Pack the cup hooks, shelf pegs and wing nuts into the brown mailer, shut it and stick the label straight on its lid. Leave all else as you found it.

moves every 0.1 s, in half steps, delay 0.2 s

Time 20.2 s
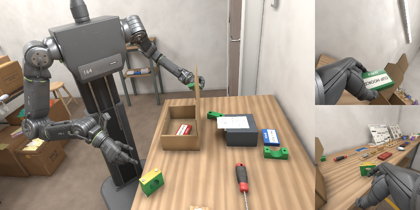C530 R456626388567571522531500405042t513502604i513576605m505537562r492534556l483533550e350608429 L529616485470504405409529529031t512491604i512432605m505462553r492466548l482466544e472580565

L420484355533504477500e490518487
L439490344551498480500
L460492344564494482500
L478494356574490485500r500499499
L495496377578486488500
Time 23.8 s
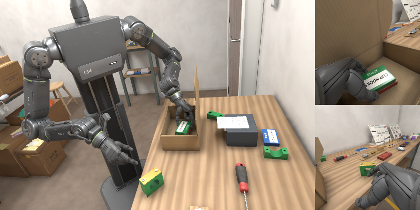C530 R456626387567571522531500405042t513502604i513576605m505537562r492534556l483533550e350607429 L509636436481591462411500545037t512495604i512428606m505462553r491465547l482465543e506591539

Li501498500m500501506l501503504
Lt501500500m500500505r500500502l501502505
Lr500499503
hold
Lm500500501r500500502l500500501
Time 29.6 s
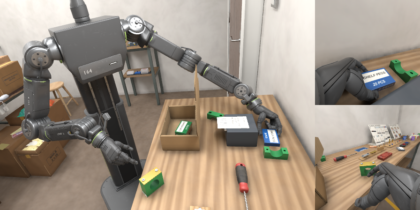C530 R456626387567571522531500405042t513502604i513576605m505537562r492534556l483533550e350607430 L590642411480573435405500530034t513493604i513430606m505464562r492466555l482467550e526584495

R496480461 L500454496493500492500t500486499i500510499m500500497r500500497l500500498
R495464427500498500500 L499420487489502485500t501484499i501515499l501500498e521476541
R496448396500496500500 L493388476484504477500m500500497e520474548
R495436374500494500500 L472372467484506477500t501484498i502517498m500500497r500500498l501499498e510486550
R495430361500494500500 L444364465486508480500r500500498
R493426354500494500500 L420362469494510485500m500500497r500500498l500500498
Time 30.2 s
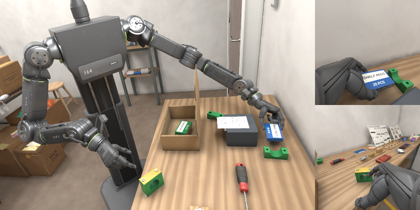C530 R456620375567571523533500406042t513502604i513576605m505537562r492534556l483533550e351603415 L591628408486571431405511531030t513490605i512431605m505463559r492466553l483467548e529580502

R492424353499494498500 L407364477502510495500r500500498l500500498
R493424357499494498500 L401368480508510502500
R493428362 L400370481515512510500m500500498r500500498l500499498
R495436377499496498500 L403372479517512513500
R497448401 L409376478519512517500
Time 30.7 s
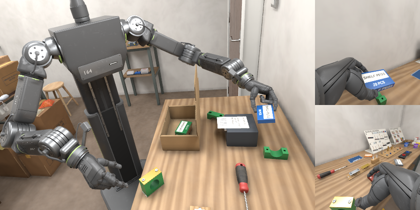C530 R455606344565571527538501407042t513502604i513576605m505537562r492534556l483533550e357590393 L574600401486571431408517537030t513490605i513431605m505463555r492466550l482467545e529579510

R497462433 L424390479518510515500m500499498r500499499l500499499
R498478464 L436408481514510513500
L454436487510508510500
L474464494
L488484500r500499499
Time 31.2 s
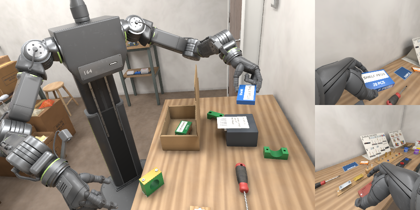C530 R454597327565570528539500408042t513502604i513576605m505537562r492534556l483533550e363584386 L557578397474577441410503544031t513490605i513431605m505462553r492465548l482465543e534572502

hold
hold
hold
B500499502
B498496510
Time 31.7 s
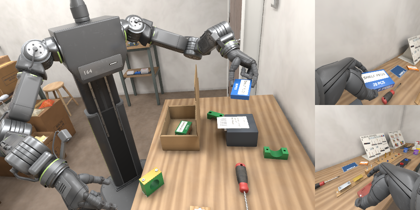C530 R455597327565570528539500408042t513502604i513576605m505537562r492534556l483533550e363584386 L555575396472577443411501545031t513490605i513431605m505462553r492465547l482465543e534572501

B496491521
B494485532
B493480542
R494500501500500500500 B492477552
R496500500 B491474559
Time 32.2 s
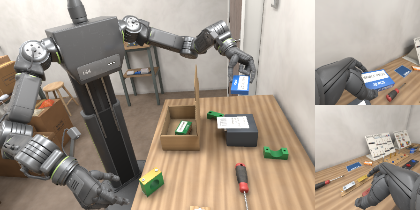C530 R463597330562570534547500412042t513502604i513576605m505537562r492534556l483533550e366584381 L557575409477577441407501537031t513490605i513431605m505462553r492465547l482465543e526572511

B489470566
B488468571
B488466575
B489465577
B489465577
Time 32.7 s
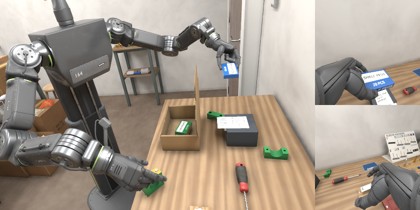C530 R485597344552571548568500427042t513502604i513576605m505537562r492534556l483533550e378584367 L555575444493577437401501512031t513490605i513431605m505462553r492465547l482465543e499572535

B488466576
B488467573
B489469569
B490472563
B491475556
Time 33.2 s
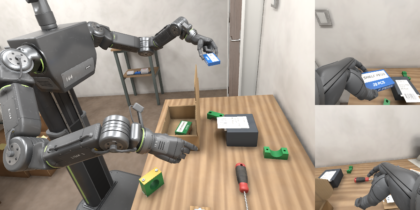C530 R504597364536571561586500449042t513502604i513576605m505537562r492534556l483533550e395584357 L543575480511577437401501483031t513490605i513431605m505462553r492465547l482465543e464572551

L500500500 B493479547
B494483538
B495488528
B497493517
hold
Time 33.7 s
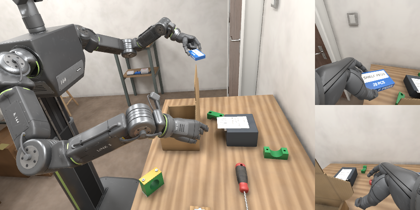C530 R513597378525570566594500465042t513502604i513576605m505537562r492534556l483533550e407584353 L532575499522577440406501467031t513490605i513431605m505462553r492465547l482465543e442572556

hold
L496502498 B500500500
L487512477500504500500
L472528451503510501500
L458546422504520500500
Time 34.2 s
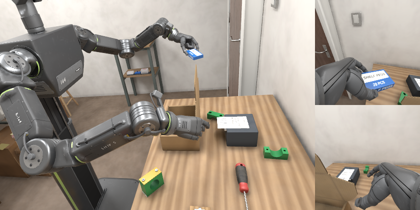C530 R514597380524571567594500466042t513502604i513576605m505537562r492534556l483533550e407584353 L531576500522577440406501466031t513490605i513431605m505462553r492465547l482465543e440572557

L448560401505530502500
L446572384507538501500
L447574374508542502500
L450576367510542501500
L455576364510542501500
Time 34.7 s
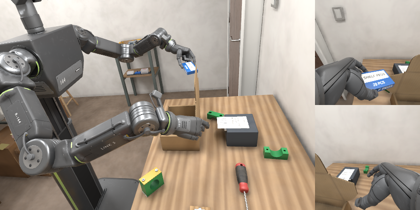C530 R514597380524571567594500466042t513502604i513576605m505537562r492534556l483533550e407584353 L521589479509580441401501487031t513490605i513431605m505462553r492465547l482465543e440579550

L461578361509538500500
L463578362509534500500
L465574368509528500500e522528414
L467570376507522501500e519524416
L470560398504516500500
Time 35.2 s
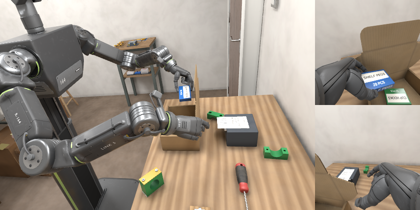C530 R514597380524571567594500466042t513502604i513576605m505537562r492534556l483533550e407584353 L513606450493584447401500514031t513490605i513431605m505462553r492465547l482465543e445587534

L476546422503510498500
L485526453
hold
hold
hold
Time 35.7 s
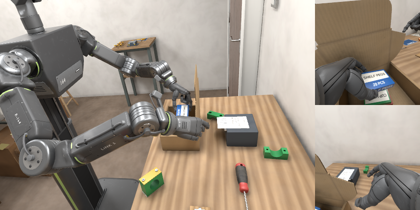C530 R513597379524570567594500466042t513502604i513576605m505537562r492534556l483533550e407584353 L508615435489586450402500521031t513490605i513431605m505462553r492465547l482465543e446590523

hold
hold
hold
L498498504
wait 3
L502504515
L505514525500498500500
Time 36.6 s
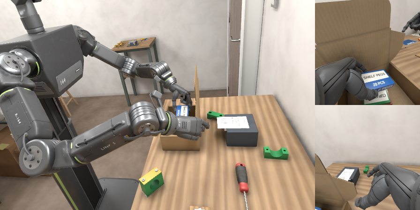C530 R513597380524570567594500466042t513502604i513576605m505537562r492534556l483533550e407585353 L508615435489586450402500521031t513490605i513431605m505462552r492465547l482465543e446590523

L505540525
L500568516
L498580508
L498576504
L498558501
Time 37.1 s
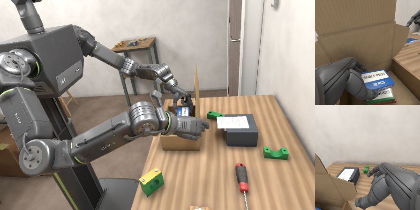C530 R513597380524571567594500466042t513502604i513576605m505537562r492534556l483533550e407585353 L509623438490586450402500520031t513490605i513431605m505462552r492465547l482465543e443593524

L498540501t501488499i501512499
L498522501500500500500t500496500i500504500
Lt500501500i500499500
Lt500501500i500499500
Lt500502500i500498500
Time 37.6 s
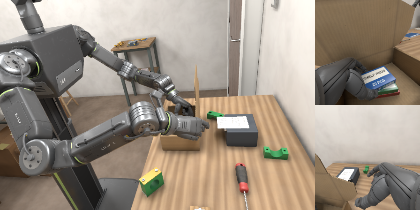C530 R513597380524571567594500466042t513502604i513576605m505537562r492534556l483533550e407584353 L509633438490586449402500520032t513491605i513431605m505462552r492465547l482465543e441595523

L498500501t500502500i500498500
Lt500506500i500495500m500500502r500500501l500500501
Li500495500m500501505r500502503l501502502
Lm500502506r500501505l500502504
Lm500501506l500501503
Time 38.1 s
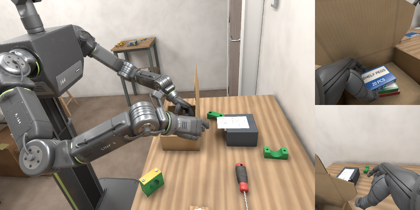C530 R513597380524570567594500466042t513502604i513576605m505537562r492534556l483533550e407585353 L509633438490586450402500520040t513497605i513425605m505463554r492465548l482466544e441595523

Lm500500505r500500502l500500502
Lr500500502l500500501
Ll500500501
Lm500500501l500500501
Lr500500502l500500501
Ll501500502
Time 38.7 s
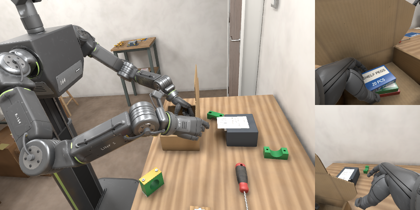C530 R513597380524570567594500466042t513502604i513576605m505537562r492534556l483533550e407584353 L509633438490586450402500520042t513498605i513424605m505464562r492466553l482467548e441595523

hold
R500498504t500505500i500494500 L498482504503498498500
R503496510t500511500i500489500 L498452508508494493500l500500501
R506496510t500512500i500488500 L490414510513488486500
R503496510t500510500i500489500 L475380509518484478500e511486512
Rt500508500i500495500 L464356505522484474500
Rt500499500i500499500 L460340498521488472500
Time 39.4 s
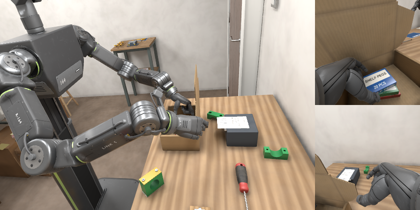C530 R514597381524571567594500466026t513512605i513565605m505537562r492534556l483533550e408584354 L509625439496589454401504516042t513498605i513424605m505464562r492466555l482467550e442594524

Rt500502499i500494499m500500499r500500499l500500499 L467340494518492471500t500496500i500505500
Rt500501500i500498500m500500501r499500500 L476346486515496473500t500490500i500511500e576416496
Ri500498500m500500501 L487352485515498473500t500489500i500511500e611338522
Rt500508499i500494499m500500499r500500499l500500499 L506354487515498469500t500490500i500511500e615294529
Rt500501500i500499500m500500499r501500500l500500501 L530356492514498464500t500492500i500505500e591290515
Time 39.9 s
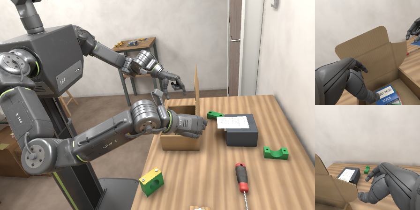C530 R514596381524570567594500466019t513517604i513559605m505537562r492534555l482533550e409584354 L503592438517593466403522511033t513493605i513431606m505464562r492466555l482467550e454581524

Rt500505499i500495499l500499500 L565376493512502461500t500496500e557330500
Rt500498501i500503501m500500501r500500501l500500501 L591404490510504457500t500498499i500506499e531388494
L598442490508506461500i500503500
L586472490506506469500t500498500i500502500
L556490494503504480500t501492499i501506499m500500499r500500499l500500499
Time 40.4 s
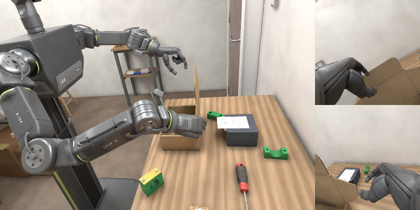C530 R514596381524570567594500466014t513521604i513557605m505536562r492534555l482533550e409584354 L515567435542587475413547514019t513484604i513440605m505464562r492466555l482467550e467549525

L529498498t500500501i500501500m500500501r500500501l500501500
L507500501t500499500i500499500l500501500
Lm500500501l500500501
hold
hold
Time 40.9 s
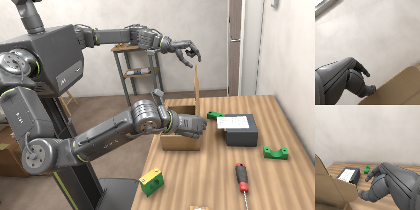C530 R515596381524571567594500466016t513519605i513559606m505537562r492534556l482533550e408584354 L525564434551582475419556517016t513481604i513441605m505464563r492466556l482468550e467549524

hold
hold
R498498504
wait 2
L498526501500498500500
L499550503t499498500i499502500
L499564503t500496500i500504500e494534494
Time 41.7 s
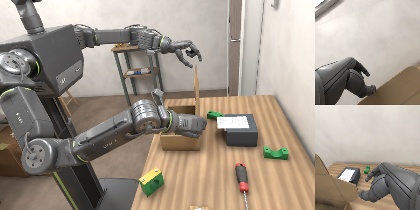C530 R514596381524571567594500466016t513519605i513559606m505537562r492534556l482533550e409585354 L525566434551582475419556517016t513480604i513441605m505464563r492466556l482467551e467550524

L499562503t500496500i500505500e495526498
L498542501t500496500i500505500
Lt500497500i500505500
Lt499497500i500505500
Lt500497500i501505500
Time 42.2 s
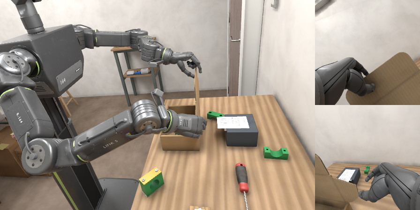C530 R515597381524571567594500466016t513519605i513559606m505537562r492534556l482533550e408584354 L525576434551582476419556516008t513475604i513446605m505464563r492466556l482467551e466555523

Lt500497500i501505500
Lt500496500i501505500
Lt500496500i500505500
Lt500499500i500503500
L493500504500500496500t501494498i501507497m500500499r500500499l500500499
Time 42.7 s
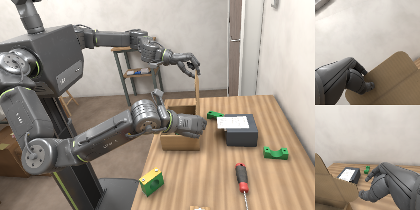C530 R515597381524571567594500466016t513519605i513559606m505537562r492534556l482533550e408584354 L525577434551582476419556516001t513472605i514452606m505464563r492466556l482467551e466555523

L485504506499500489500t501487495i502513494m500500497r500500497l501500498
L478506506496500484500t502483494i503515493
L474506508495500480500t501484494i502511495m500500497l501500498
L472508507494500478500i501511495m500500497r499500498l500500498
L472510507495500475500r499500498l500500498
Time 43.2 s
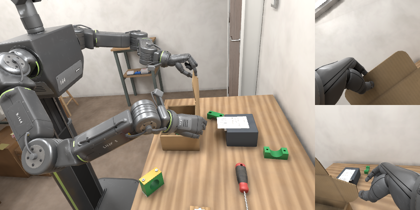C530 R514596381524570567594500466016t513519605i513559606m505537562r492534556l482533550e409584354 L522577435557578474423562516000t514470604i517457604m505464560r492466553l483467548e465557525

L473512506494500473500m500500497r500500498l500500498
L473516506495500471500
L474520508493500467500m500500497r500500498l500500498e486536503
L476524507492500461500e480546502
L478530506491500457500e472562500
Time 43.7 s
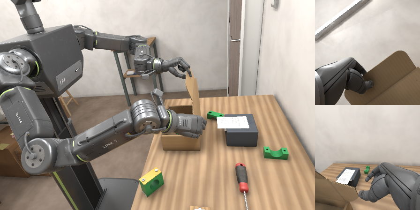C530 R514596381524570567594500466016t513519605i513559606m505537562r492534556l482533550e409584354 L517578436571564472436576513000t513468603i514456604m505464556r492466551l482467546e462564527

L480536505490500455500t501489496m500499498r500499498l500499498e463576496
L484544504490500453500e459580489
L489552504490500453500e456578483
L492558502492500454500t501493498i503515494r500499499l500499499e457574476
L495564503492500454500t500495498e457568469
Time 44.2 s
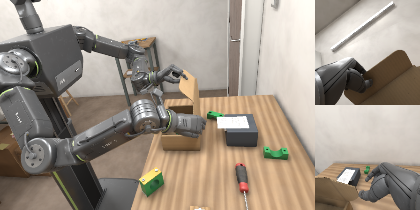C530 R514596381524570567594500466016t513519605i513559606m505537562r492534556l482533550e409584354 L514583437588536468464593507000t513464602i514453605m505462553r492465548l482466543e455578526

L499566503492500454500e460562458
L503566501490500455500i503516493r500499499l500499500e466554444
L500548500t501492497e469544458
R499498503 L492512502501502497500e475528496
L489480504505500520500t500495498i501508497
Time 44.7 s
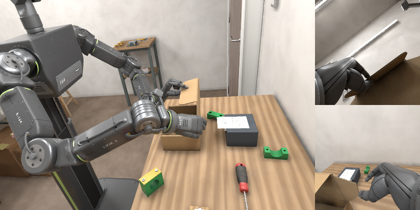C530 R514596381524570567594500466016t513519605i513559606m505537562r492534556l482533550e409584354 L514594436594504468495600500000t513467603i514455605m505462553r492464547l481465543e447590518

L487462505507500533500t501500500i500501500r500501500l500501500
L487456505508500539500t500501500i500499500
L489454504508500539500t500501500i500498500
L490456503508502539500t500502500
L489462501506502535500t500503500i500498500
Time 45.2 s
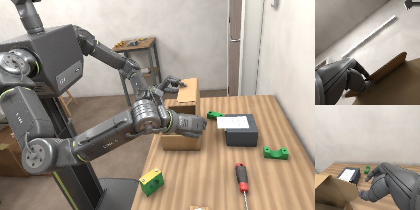C530 R515596381524570567594500466016t513519605i513559606m505537562r492534556l482533550e409584354 L512588437591525469475597505000t513468603i514452605m505462553r492465547l481466543e445591525

L481466504505502529500t500510501i499490500m500501503r500501503l500500501
L467468507505500520500t500511501i499487499m500502504l501501504e506486515
L455468510502500512500i499491500m500501506r500501506e503490517
L447470512502500508500m500500504
L444462515502490508500m500499505l501501503e490512499
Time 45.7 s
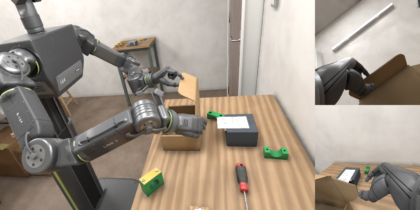C530 R515596381524570567594500466016t513519605i513559606m505537562r492534556l482533550e409584354 L507582438584544469456589509014t513479604i513441605m505464557r492466550l482467546e446588529

L444444523500472509500t500501500m500499503r500500502e479536463
L474432535495458519500m500500502e472548435
L524430551482456533500m500500501r500500502l500500501e466552416
L574450566471468546500m500500501l500500501e463548418
L605480576463488556500e466538436
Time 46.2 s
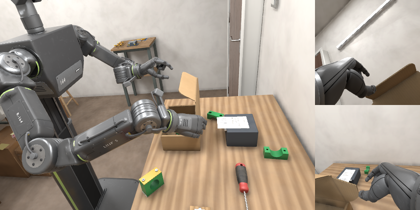C530 R514596381524570567594500466016t513519605i513559606m505537562r492534556l482533550e409584354 L500571444583553483446584497016t513480604i513440605m505464561r492466555l483468549e442594521

L615510582457506559500l500500501e481520470
L611530582456518557500
L599542582455526555500
L587550580457530554500
L574556578458534556500
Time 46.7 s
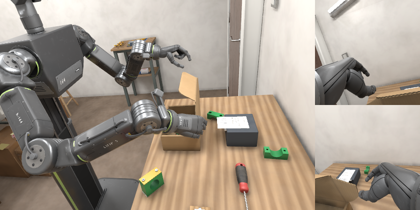C530 R515596381524570567594500466016t513519605i513559606m505537562r492534556l482533550e409584354 L522573458554576464416551481016t513480604i513440605m505463562r492466556l482468550e439598517

L560562578461538557500
L548564576464538555500
L532568574469536550500
L517566562473528538500
L500564541
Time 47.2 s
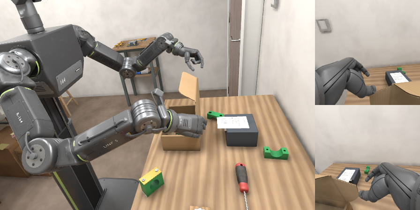C530 R515596381524571567594500466016t513519605i513559606m505537562r492534556l482533550e409584354 L533587472508575435400510499016t513480604i513440605m505463562r492466556l482468550e444590529

L492552523
L492532509499502503500
hold
hold
hold
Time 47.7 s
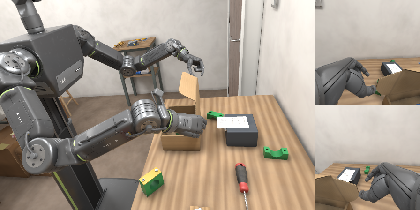C530 R515596381524571567594500466016t513519605i513559606m505537562r492534556l482533550e409584354 L532596478496571429400500506016t513480604i513440605m505463562r492466556l482468550e442590532

hold
R503504526500498500500 L500504475
R510510550t500505500i500496500 L500510452t500498500i500504500
R512514562t500507500i500494500 L497514437t500496500i500506500
R510514559i500494500 L493514442i500506500
R505508541t500506500i500494500 L491508459t500497501i501506500
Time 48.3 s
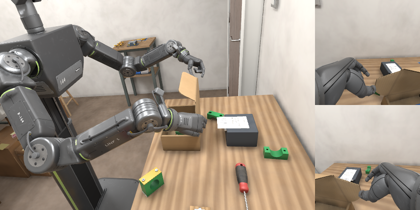C530 R516598386524571567594500467013t513521605i513557606m505537562r492534556l482533550e411586357 L533598473496571430400500506014t513480604i513442606m505463562r492466556l482468550e443591528

Rt499506500i500493500 Lt500497501i501506500
Ri500493500 L494500494t500496500i501506500
Rt500506500i501493500 Lt499494500i500506500
Rt500502499i501494499 Lt499494500i500506500
Rt501506498i501494498m500500499r500500499l500500499 Lt500495500i501506500
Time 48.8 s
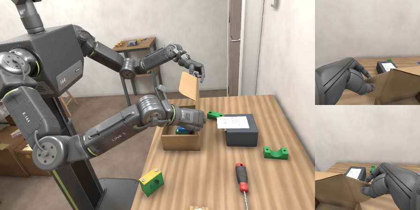C530 R517599392524571567594500467000t512529605i513548606m505537562r492534556l482533550e412587359 L532599466496571430400500506004t513474605i514451606m505463562r492466556l482468550e443592526

Rt501511496i501491496m500500497r500500498l500500498 Lt500497499i500503499
R495500503500508500500t502513495i502490495r500500497l501500498 L494500501497492499500t501493497i501507497m500500499r500500499l500500499
R489504504502522499500t501510496i501493496m500500497l501500498 L488504502496476500500t501488495i502510495m500500497r500500497l500500498
R481506506505536497500t501506498i501495498m500500497r500500498l501500498 L479506503493462499500t501487495i502509495l501500498
R475508509507546496500i501494498r500500498l500500498 L473506501493454499500t501486495i502508495m500500497l501500498
